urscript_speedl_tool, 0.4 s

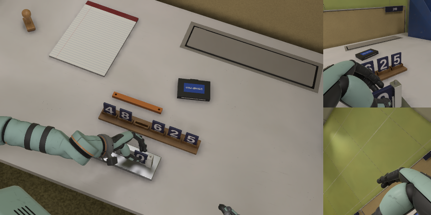R 164 815 237, -82 -16 55, 57 -28 77, 81, tips 13 -10 103, 18 89 104, 3 90 105. L 32 1098 535, 61 76 -20, -42 9 -90, 20, tips 13 -23 104, 18 -55 105, 3 -55 106. Camera 1168, 7 84 53, 100 -8 0

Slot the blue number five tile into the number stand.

speedl(in_tool([0.000, 0.000, 0.000, 0.00, 0.00, 0.00]), a=5) # right
rq_move(0) # right
set_thumb([0.000, 0.000, 0.000]) # right
set_index([0.000, 0.000, 0.000]) # right
set_middle([0.000, 0.000, 0.000]) # right
speedl(in_tool([0.032, -0.005, -0.037, 0.00, 0.00, 0.00]), a=5) # left
rq_move(191) # left
set_thumb([0.000, 0.000, 0.000]) # left
set_index([0.000, 0.000, 0.000]) # left
set_middle([0.000, 0.000, 0.000]) # left
